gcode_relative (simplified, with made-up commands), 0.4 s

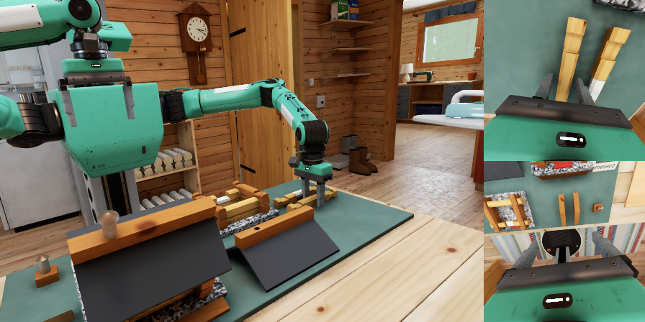R 485 -125 1102, 0 0 -100, 0 -100 0, 110. L 659 379 790, 0 0 -100, -100 9 0, 46. Camera 1182 -295 1151, -76 60 -26, 63 77 -8

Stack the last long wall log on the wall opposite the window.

T2 G91 G1 X-0.3 Y0.0 Z-3.3
